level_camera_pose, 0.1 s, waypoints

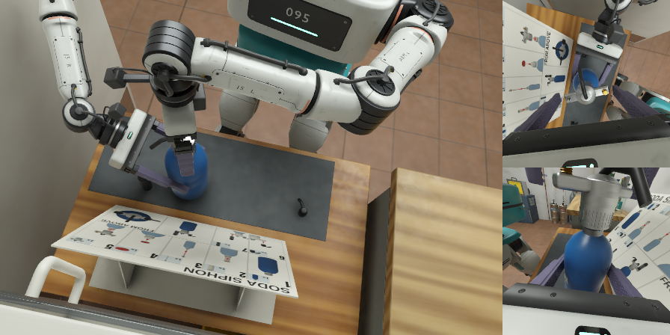R -59 826 332, 89 37 -27, -29 0 -96, 92. L -68 679 336, 0 100 0, -18 0 98, 128. Base. Camera 931, 9 92 38, 100 -10 0
R485706333589537473471500404092 L483670334500600500482500598128 B500500500

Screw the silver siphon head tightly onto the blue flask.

R485706333589537473471500404087 L483666334500600500432500574128
